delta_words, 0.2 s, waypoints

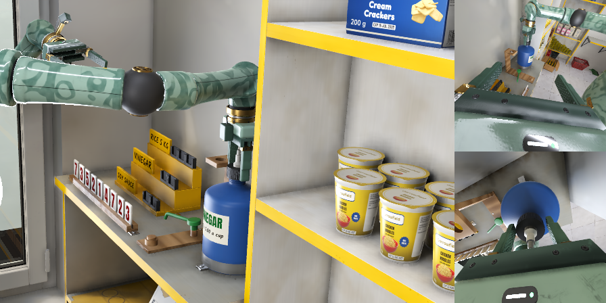R 49 490 1494, 0 100 0, 37 0 -93, 62. L -364 320 1816, 73 28 -62, -65 5 -75, 110. Base. Camera 1539, 1 28 96, 100 -5 0

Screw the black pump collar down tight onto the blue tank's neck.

R left 1 ccw 28 L right 0 B500500500
